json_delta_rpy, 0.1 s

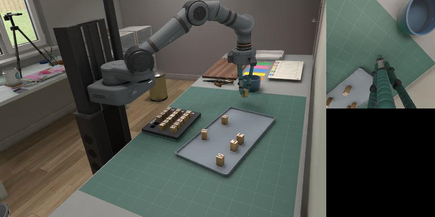R 550 303 64, 2 0 -100, 16 99 1, 24. Base. Camera 791 -808 546, -48 76 -44, 87 48 -11

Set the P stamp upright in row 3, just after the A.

{"arm": {"position": {"x": -12.6, "y": -16.5, "z": 7.2}, "rotation": {"roll": 0.0, "pitch": -0.2, "yaw": -10.6}, "grip": 0.11}}
